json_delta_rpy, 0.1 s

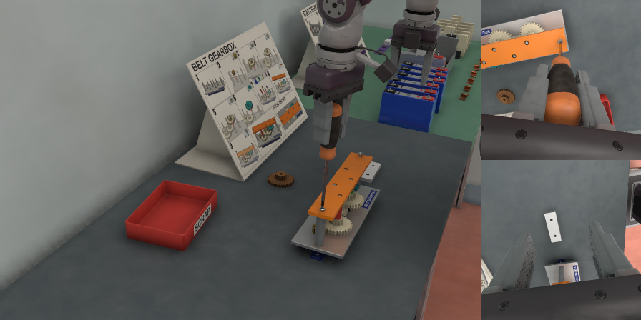R 342 -278 1080, 1 0 -100, -100 0 -1, 62. L 384 179 1117, 0 0 -100, 39 92 0, 30. Base. Camera 127 1055 1541, 38 -79 -47, -90 -45 2

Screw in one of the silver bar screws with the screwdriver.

{"left": {"position": {"x": -0.3, "y": 0.6, "z": 0.2}, "rotation": {"roll": -0.1, "pitch": 0.1, "yaw": 12.3}, "grip": 0.22}}
